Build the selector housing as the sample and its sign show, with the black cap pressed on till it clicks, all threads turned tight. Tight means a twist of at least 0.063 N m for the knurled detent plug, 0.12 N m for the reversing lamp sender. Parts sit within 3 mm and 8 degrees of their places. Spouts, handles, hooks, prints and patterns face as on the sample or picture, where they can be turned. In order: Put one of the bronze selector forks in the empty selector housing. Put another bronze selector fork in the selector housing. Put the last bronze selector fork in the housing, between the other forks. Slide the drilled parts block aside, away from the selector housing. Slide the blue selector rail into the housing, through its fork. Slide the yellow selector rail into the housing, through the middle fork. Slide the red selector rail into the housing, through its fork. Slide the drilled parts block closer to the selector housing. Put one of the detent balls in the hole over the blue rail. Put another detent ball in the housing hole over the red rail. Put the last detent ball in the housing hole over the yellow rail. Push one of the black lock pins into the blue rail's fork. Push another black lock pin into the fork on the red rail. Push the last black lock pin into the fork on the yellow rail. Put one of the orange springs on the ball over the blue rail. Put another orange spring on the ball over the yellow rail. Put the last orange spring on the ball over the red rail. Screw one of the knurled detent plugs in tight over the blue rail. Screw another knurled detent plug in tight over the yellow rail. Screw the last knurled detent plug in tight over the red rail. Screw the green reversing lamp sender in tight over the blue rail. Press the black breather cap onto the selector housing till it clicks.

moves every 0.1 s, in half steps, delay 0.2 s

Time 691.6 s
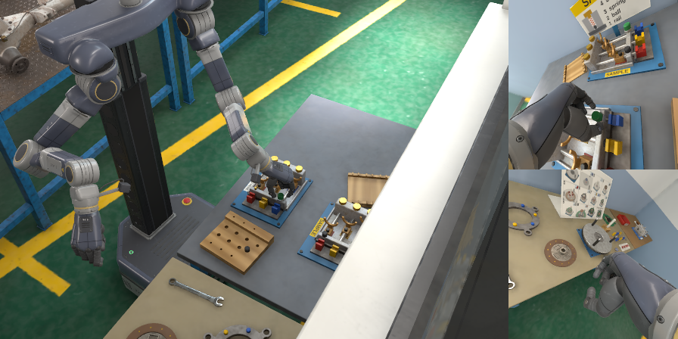C545 R398781452500600500508500400011t518529606i518565608m506543574r490540566l479539559e339759525 L522818538500600499401500486019t515477624i515429626m506456574r490460566l478461559e479780615

L494498502500448500500t500497501i501506500
L497498503t500497501i501506500
Lt500496500
Lt500494499i500501499
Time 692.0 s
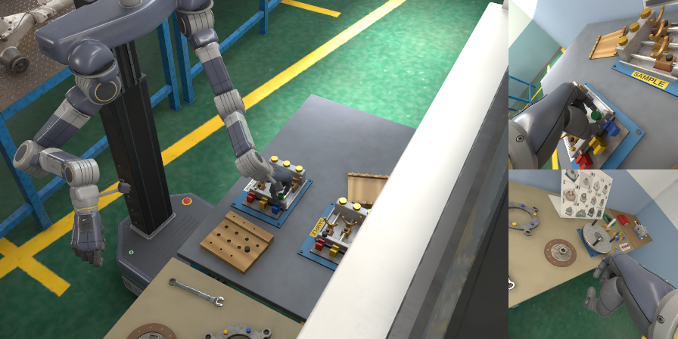C545 R398781452500600500508500400011t518529606i518565608m506543574r490540566l479539559e339759525 L521818538501600500422500437010t515472625i515437626m506457574r490460566l478461559e480770597

Lt500498499i500503499
Lt501488497i502514496m500500499r500500499l501500499
L498498501t502476491i504527489m500500497r500500497l501500497
Lt504465484i507537481
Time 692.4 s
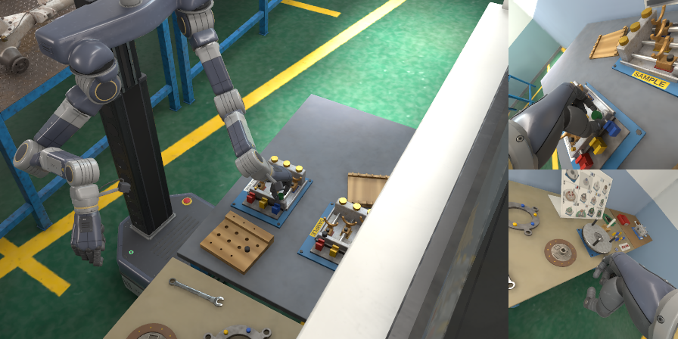C545 R398781452500600500508500400011t518529606i518565608m506543574r490540566l479539559e339759525 L521818538500600500422500437008t515469624i515437626m506457574r490460566l478461559e480770597

L498496501500500500500m500500497r500500497l501500497
Lt506468485i502534482m500500497r500500497l501499498
Lm500500497r500500497l501499498
L497496503500504500500t508466484i506535481m500500497r500500497l500500498
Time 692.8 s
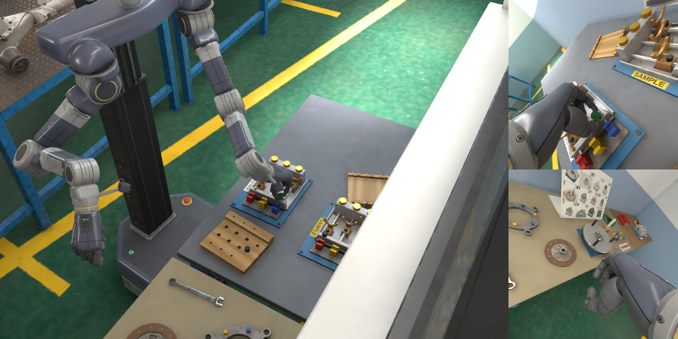C545 R398781452500600500508500400011t518529606i518565608m506543574r490540566l479539559e339759525 L522818538500600500422500437005t513467624i517439626m506456571r490460562l479461556e480770597

L497496503500538500500m500500497r500500497l500500498
L497498503501580502500m500500497l500500498
L497498503499604503500
L497498503498610501500m500500497r499499499l500499499
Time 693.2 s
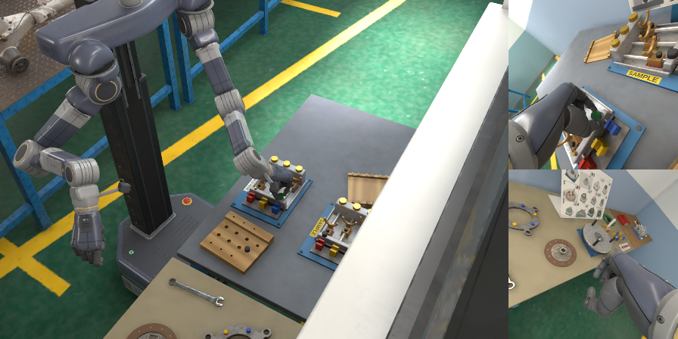C545 R398781452500600500508500400011t518529606i518565608m506543574r490540566l479539559e339759525 L522818538500600500411500454005t515467624i516439626m507456567r491460559l479460553e480772600

L499498503499612498500
L498498501499612498500
L496496501498608501500t501466484m500499499r500499499l500499499e496516563
L498496501498602501500
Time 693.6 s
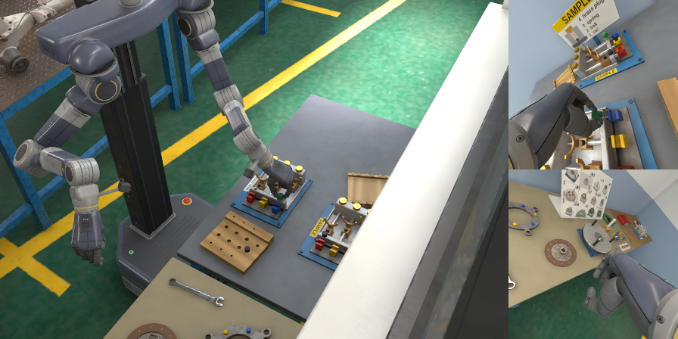C545 R398781452500600500508500400011t518529606i518565608m506543574r490540566l479539559e339759525 L521818538500600501406500533005t518467624i515439625m507456564r490459557l479459552e478782620

L498498501498600501500
L499496503498602501500r500498499e541486519
L499496503498604501500t502470487i507532484
L499498503498606501500t502467484i507535481
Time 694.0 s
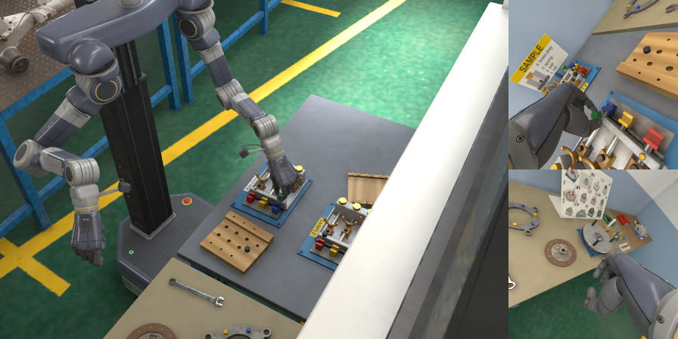C545 R398781452500600500508500400011t518529606i518565608m506543574r490540566l479539559e339759525 L521818538500600501456499590005t517467624i515439625m507455563r490459557l478458551e479784630

L499498503498608501500
L499498503500610500500
L501498502500610500500
L501498502500608500500
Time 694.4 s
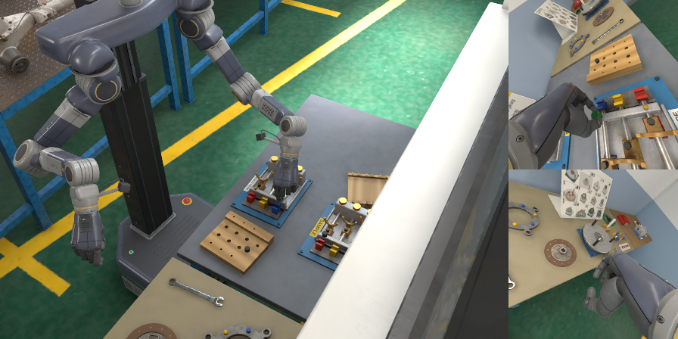C545 R398781452500600500508500400011t518529606i518565608m506543574r490540566l479539559e339759525 L521818538500600501533499594005t517467624i516439625m507455563r490457556l478458551e493776629

L500496500498590501500
L498496501499550503500
hold
hold
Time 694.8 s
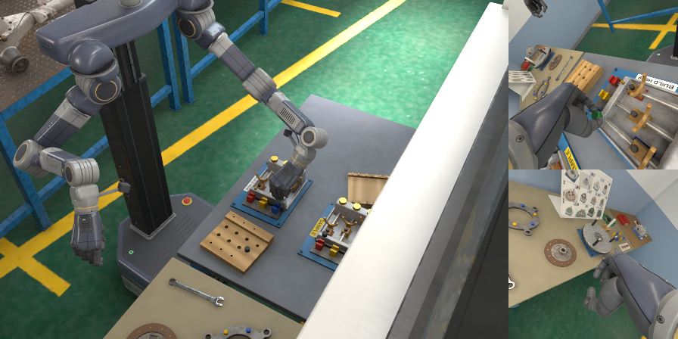C545 R398781452500600500508500400011t518529606i518565608m506543574r490540566l479539559e339759525 L521818538500600500586500550005t518468624i516439625m507455563r490457556l478458551e505761613

hold
Lt500479492i504523490
L498498501t500496499i501504499
Lt500501500i500499500
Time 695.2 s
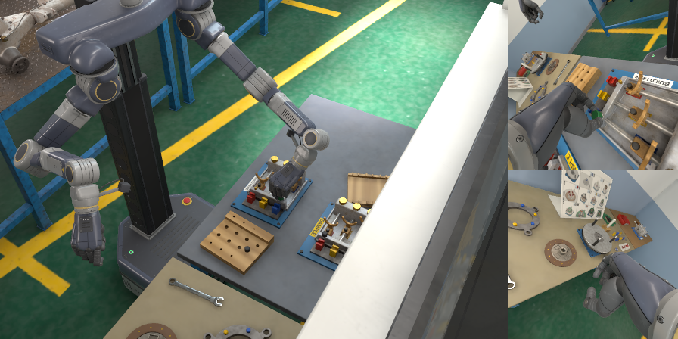C545 R398781452500600500508500400011t518529606i518565608m506543574r490540566l479539559e339759525 L521818538499600500588501548006t518468624i516439626m507455563r490457556l478458551e506759611

L499498503500494500500t500502500i499497500
L499500503502458499500t500502500i499497500
L499500503502420499500t499505500i499494500m500500502r500501501l500501501
L498500505500400500500t498507500i500493500r500501502l501502503
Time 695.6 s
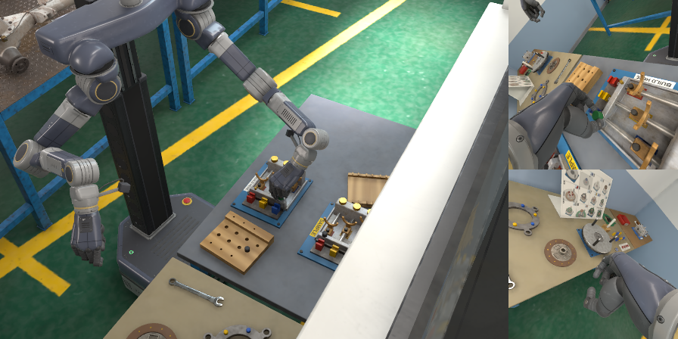C545 R398781452500600500508500400011t518529606i518565608m506543574r490540566l479539559e339759525 L521818538500600500585500553010t518471624i516437626m507455563r490457556l478458551e505760611

L500498504497394499500t497505500i499495500m500502507r500502506l500502505e439568576
L499498503497392499500t498502500m500502508r500501504
L498498501500394500500m500501507
L497498499500396500500m500500502r500502503l501500502
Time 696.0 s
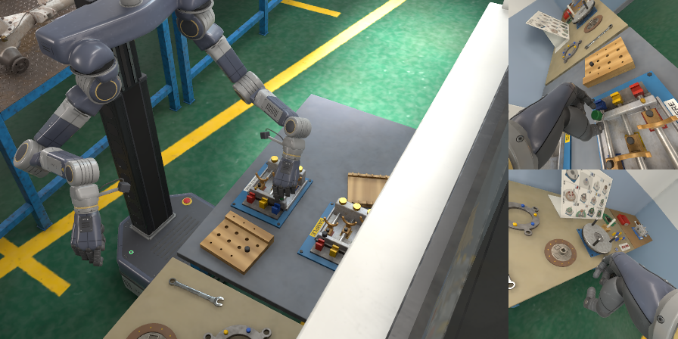C545 R398781452500600500508500400011t518529606i518565608m506543574r490540566l479539559e339759525 L522818538500600500526500597019t516477624i515430626m507457568r490459560l478461555e496774627

L497496499500396500500m500499502e421532489
L498498501500394500500r500501503e419526466
L499502503502392499500l500500502e433514453
L499502503502392499500m499500501
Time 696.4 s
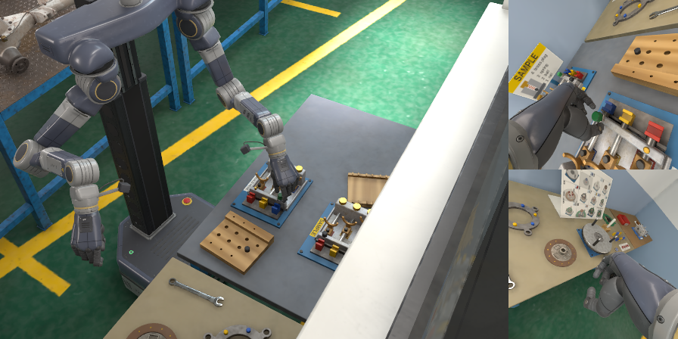C545 R398781452500600500508500400011t518529606i518565608m506543574r490540566l479539559e339759525 L521818538499600500449500586019t516477624i515429626m507457573r490461564l479461557e480783631

L497502503502392499500r500499501e491488437
L501500502502392499500
L498498501502392499500r500499501
L498498501502390499500t499495500i500507500
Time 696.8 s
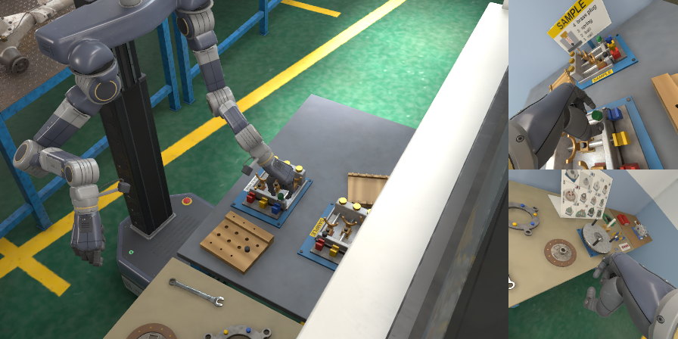C545 R398781452500600500508500400011t518529606i518565608m506543574r490540566l479539559e339759524 L522818538499600499401500513019t516477624i515429626m506457574r490460565l479461559e471783616

L496498501502388499500
L496496500502414499500t500495500i501507500
L496496500503460501500t500495500i501507500
L497498503501490502500t500495500
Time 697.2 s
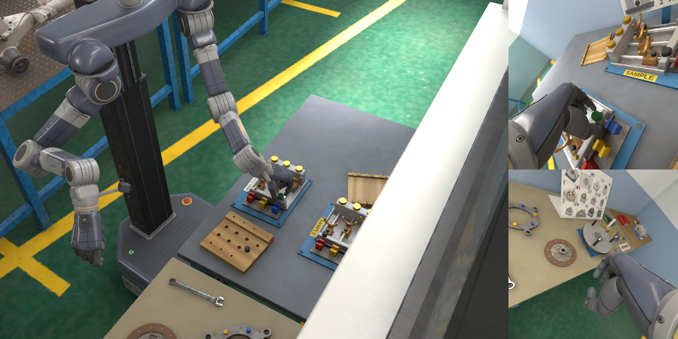C545 R398781452500600500508500400011t518529606i518565608m506543574r490540566l479539559e339759525 L522818538501600500419501441011t515472624i515436626m506457574r490460566l479461559e474772596

Lt500496500i500502499
L497500503t500499500i500504499
L499500503500526500500t501486496i503519494m500500499r500500499l500500499
L499500503500568500500t502473489i505532487m501500497r500500497l500500497
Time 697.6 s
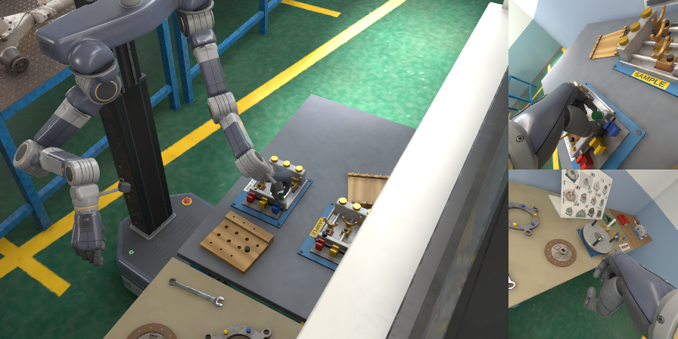C545 R398781452500600500508500400011t518529606i518565608m506543574r490540566l479539559e339759525 L521818538500600500422500437008t515469625i516437626m506457574r490460566l479461559e474771595

L499500503500600500500t504465483i508539479l501500497
L497500503500610500500m500500497r500500497
L497500503500610500500t504465483m500500497r500500497l501499498
L497500503498608501500i508538480m500500497l500499498
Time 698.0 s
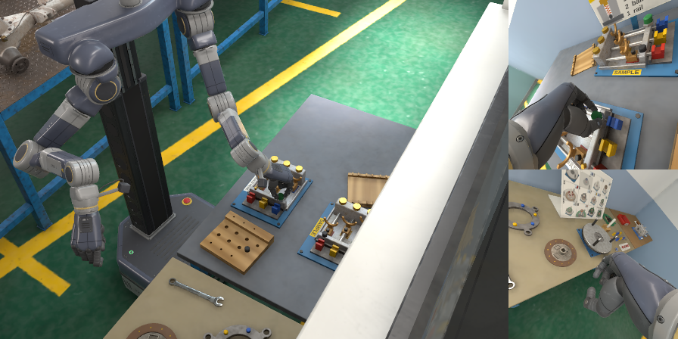C545 R398781452500600500508500400011t518529606i518565608m506543574r490540566l479539559e339759525 L521818538500600500401500486005t516467624i516439626m507457571r491460563l479461556e473778606

L497498503498606501500t502466484m500500497r500500497l500500498
L499498503500600500500m500500497l500500498e507508547
L499500503500598500500m500500497r499500497l500499498
L500498504498596501500
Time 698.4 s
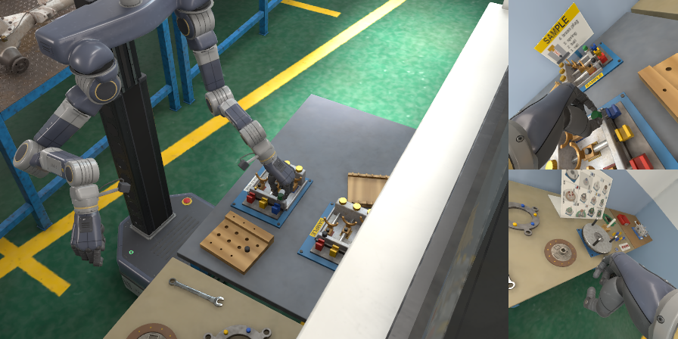C545 R398781452500600500508500400011t518529606i518565608m506543574r490540566l479539559e339759525 L521818538500600501421500561004t517467624i515439626m507456568r491460560l479460554e470785623

L501498502498596501500i508538479m500500497r500499498l500499498
L501500502498602501500
L501500502498608501500
L501500502501610502500m500499499r499499499
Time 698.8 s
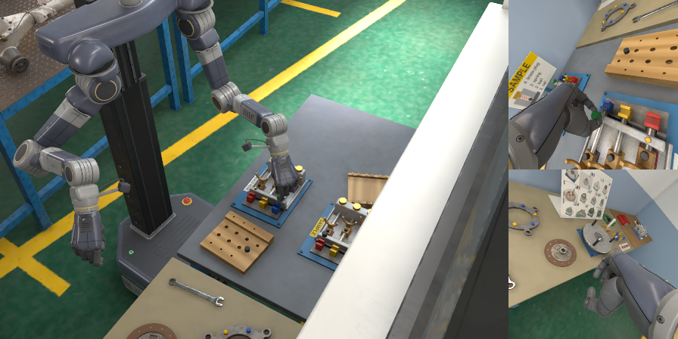C545 R398781452500600500508500400011t518529606i518565608m506543574r490540566l479539559e339759525 L521818538500600501481499598005t516467624i515440626m507456564r490459557l478459552e475784627

L501500502501610502500
L501498502498610501500
L501498502498606501500t501465483r500498499
L500498500500574500500
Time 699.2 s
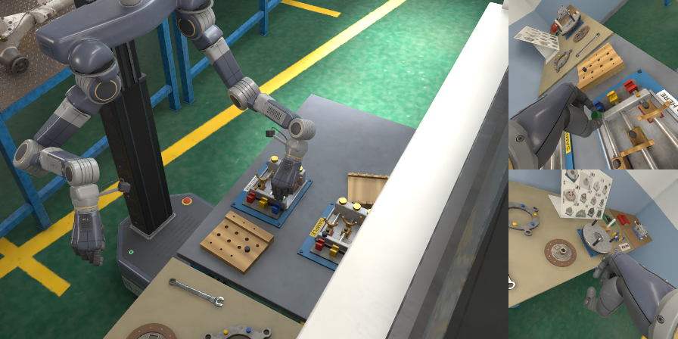C545 R398781452500600500508500400011t518529606i518565608m506543574r490540566l479539559e339759525 L521818538500600500559500581005t517468624i515440626m507455563r490458556l478459551e492775619

L500498500500530500500
L500496500500506500500
hold
Lt501468486i507534483
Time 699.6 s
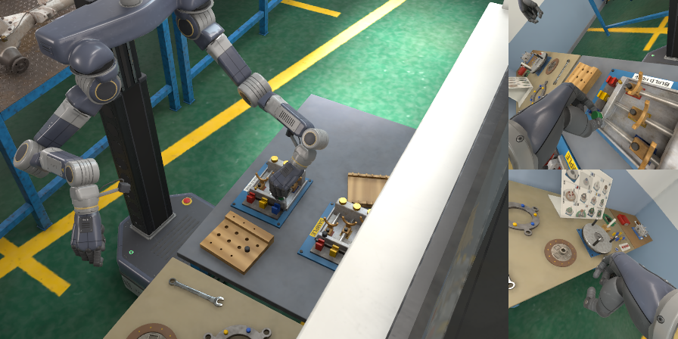C545 R398781452500600500508500400011t518529606i518565608m506543574r490540566l479539559e339759525 L521818538500600500587500548005t517468624i516440626m507455563r490457556l478459551e501763608

L500498500500500500500t500485495i503517494
Lt500501500i500499500
Lt500502500i500498500
Lt500502500i500497500
Lt499503500i499497500
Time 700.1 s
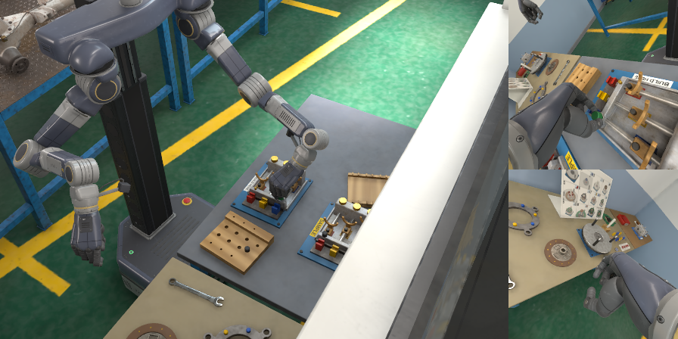C545 R398781452500600500508500400011t518529606i518565608m506543574r490540566l479539559e339759525 L521818538500600500588500548008t517470625i516438626m507455563r490457556l478459551e501762608

Lt498508499i499491499m500500502r500501502l500501502
Li499493499m500501507r500502506l500502505
Lt499503500m500500505r500501504l500501504
Li500499500m499500506r500503504
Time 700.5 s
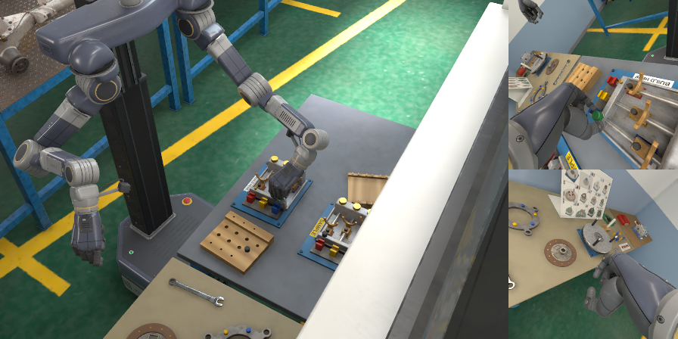C545 R398781452500600500508500400011t518529606i518565608m506543574r490540566l479539559e339759525 L521818538500600500588500548019t516477624i515430625m507456566r490458558l478460553e501762608

Lm499500505r500502504l501500502
Lm500501504
L501500502500498500500m500500502
L501500502500470500500t499500500m500500502r500500502l500500502
